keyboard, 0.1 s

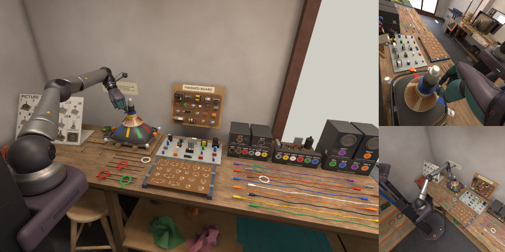R -364 474 1090, 23 97 7, 51 -5 -86, 0, tips 16 37 122, 16 58 123, 7 44 73, -10 40 65, -21 39 58. Base. Camera 708, 1 46 89, 100 -3 0

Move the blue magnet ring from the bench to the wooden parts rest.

> a4 r6 s2 thumb 1 8 -3 index 2 -7 -3 middle 0 0 -3 ring 0 0 -3 little 0 0 -1
